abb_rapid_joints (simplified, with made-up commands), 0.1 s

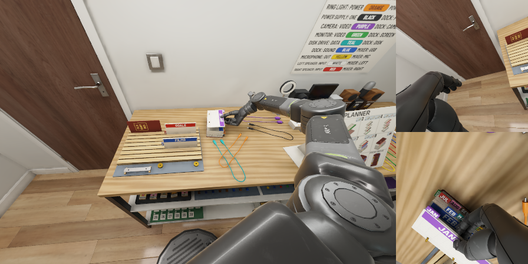R joints 80 67 -106 53 -29 60 -98, 533 -480 81, 53 83 -17, -5 -17 -98, 0, tips 17 41 125, 24 55 125, 7 54 125, -10 43 56, -22 42 51. L joints 32 120 19 117 121 -86 33, 272 340 477, 0 0 -100, -100 0 0, 96, tips 15 12 123, 21 -106 124, 4 -106 125, -13 -107 122, -28 -104 102. Torso joints 308. Base. Head -30 44. Camera 76 -42 581, 61 -36 -71, -50 -87 1
T_ROB_R: MoveAbsJ [80.4,67.2,-105.9,53.0,-28.9,60.3,-98.0], v10, fine, tool0;
T_ROB_R: g_MoveTo 0.0;
T_ROB_R: Set_thumb [16.6,40.5,124.7];
T_ROB_R: Set_index [23.9,55.3,124.8];
T_ROB_R: Set_middle [6.9,53.5,124.8];
T_ROB_R: Set_ring [-9.9,43.2,56.1];
T_ROB_R: Set_little [-22.0,42.2,50.8];
T_ROB_L: MoveAbsJ [31.9,119.5,19.2,117.1,121.0,-86.1,32.7], v10, fine, tool0;
T_ROB_L: g_MoveTo 96.0;
T_ROB_L: Set_thumb [15.0,12.0,123.1];
T_ROB_L: Set_index [21.1,-105.7,124.2];
T_ROB_L: Set_middle [4.0,-106.2,125.3];
T_ROB_L: Set_ring [-12.6,-106.9,121.5];
T_ROB_L: Set_little [-28.2,-104.4,102.2];
Set_torso [308.2];
Set_base [0.0,0.0,0.0];
Set_head [-29.7,43.9];

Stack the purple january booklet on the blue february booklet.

T_ROB_R: MoveAbsJ [80.8,67.0,-106.3,53.2,-29.9,59.9,-97.2], v20, fine, tool0;
T_ROB_R: g_MoveTo 0.5;
T_ROB_R: Set_thumb [17.6,58.5,117.7];
T_ROB_R: Set_index [22.2,47.6,121.8];
T_ROB_R: Set_middle [5.9,46.5,121.8];
T_ROB_R: Set_ring [-10.0,43.4,56.1];
T_ROB_R: Set_little [-21.7,42.2,50.7];
Set_base [-0.1,-0.2,0.0];
